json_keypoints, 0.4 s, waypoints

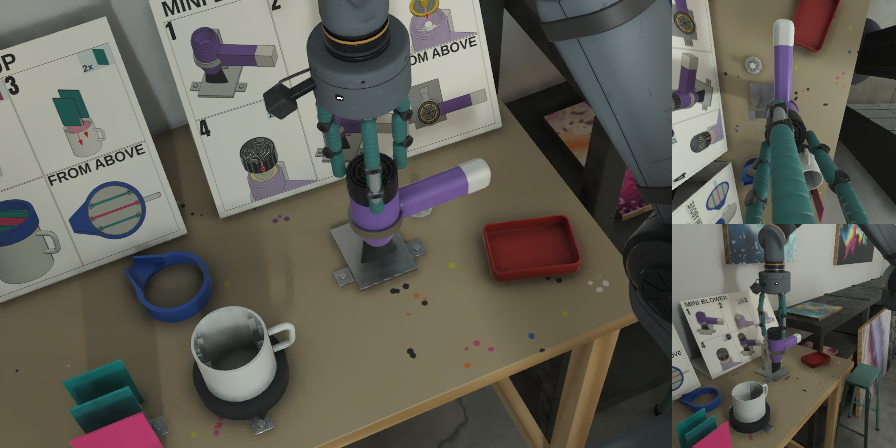R 558 150 175, 0 -1 -100, -72 -69 1, 66. Camera -67 371 938, 60 -16 -79, -38 -92 -9
{"arm": {"points": [558.5, 150.9, 295.0, 589.2, 179.9, 174.7, 527.0, 120.6, 175.3]}}

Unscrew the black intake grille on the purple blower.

{"arm": {"points": [558.8, 150.7, 295.9, 575.0, 161.7, 175.8, 541.6, 138.7, 176.0]}}
